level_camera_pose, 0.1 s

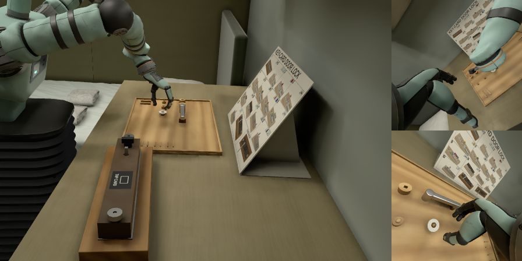R -96 448 1186, -1 100 -1, 86 0 -51, 38, tips 13 14 105, 20 65 106, 5 65 105. L -247 243 1331, 0 100 0, -99 0 -12, 81, tips 13 10 103, 18 -89 104, 3 -90 105. Base. Camera 1327, 2 41 91, 100 -5 0
R476612547499600499586500449038t500500500i500500500m500500500 L438561583500600500401500488081t500500500i500500500m500500500 B500500500

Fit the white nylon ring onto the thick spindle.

R477615553499600500588500452039i500501500
